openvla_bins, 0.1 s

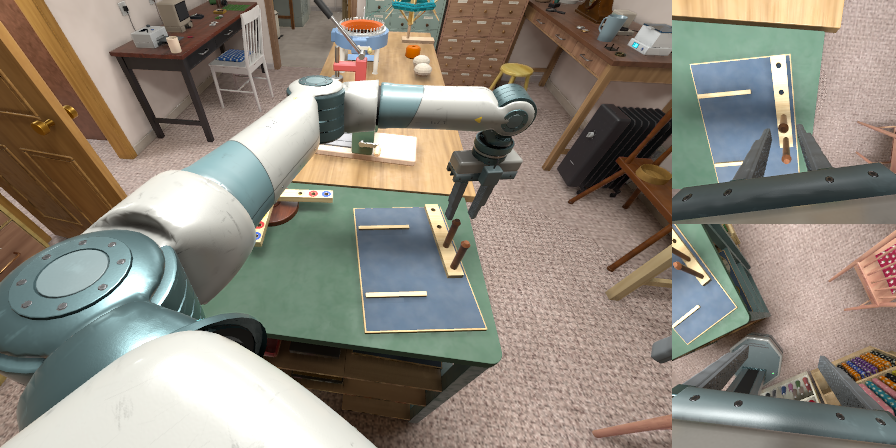R 448 186 316, 0 67 74, 75 49 -44, 128. L 305 -27 701, 0 67 74, 100 -6 5, 46. Base. Head 41 48. Camera 656, 0 -67 -74

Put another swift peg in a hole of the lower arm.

128 128 128 128 128 128 255 128 129 130 128 128 128 92 128 128 128 128 128
